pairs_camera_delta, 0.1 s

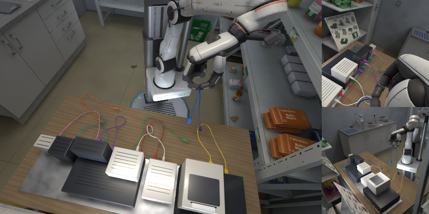R 134 -64 567, -7 80 60, -100 -9 1, 0, tips 24 56 155, 27 75 158, 9 64 89, -15 61 80, -32 59 72. Base. Camera 810, 5 -57 -82

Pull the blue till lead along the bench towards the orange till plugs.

position x=+6 y=-15 z=-9 rotation rx=-1.2 ry=-1.6 rz=-2.7 thumb thumb_x=+1 thumb_y=+4 thumb_z=-2 index index_x=+1 index_y=-4 index_z=-2 middle middle_x=+0 middle_y=-1 middle_z=+3 ring ring_x=+0 ring_y=-1 ring_z=+2 little little_x=+1 little_y=-1 little_z=+2 | base forward=+0 left=+0 turn_left=+0.0
